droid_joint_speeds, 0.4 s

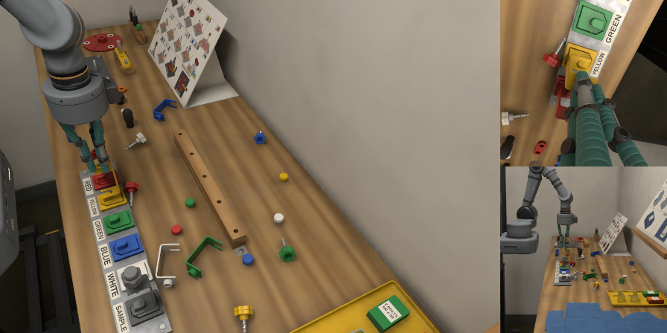R joints -79 90 6 139 -11 41 8, 315 110 130, 0 0 -100, -49 -87 0, 16. Torso joints 786. Base. Camera 318 -529 672, 36 63 -69, 89 -46 4

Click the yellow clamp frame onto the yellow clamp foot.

[-0.01, 0.01, 0.05, 0.02, 0.02, -0.08, 0.02, 1.00, -0.008, 0.000, 0.000, 0.000]
